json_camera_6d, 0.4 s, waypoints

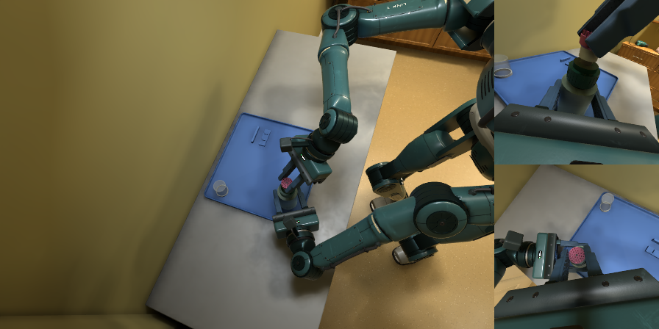R 100 45 785, -42 60 69, -40 -80 45, 27. L 110 77 865, -15 -77 62, 97 -22 -4, 52. Base. Camera 886, -13 -42 -90
{"right": {"position": [0.100, 0.045, 0.785], "rotation": [-0.816, 0.088, -0.572, -0.401, -0.798, 0.450], "gripper": 0.027}, "left": {"position": [0.110, 0.077, 0.865], "rotation": [-0.168, -0.602, -0.780, 0.974, -0.222, -0.038], "gripper": 0.052}, "base": [0.000, 0.000, 0.000]}

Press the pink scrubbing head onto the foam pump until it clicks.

{"right": {"position": [0.099, 0.043, 0.783], "rotation": [-0.819, 0.092, -0.567, -0.400, -0.799, 0.448], "gripper": 0.018}, "left": {"position": [0.110, 0.077, 0.866], "rotation": [-0.168, -0.607, -0.777, 0.975, -0.219, -0.039], "gripper": 0.042}, "base": [0.000, 0.000, 0.000]}
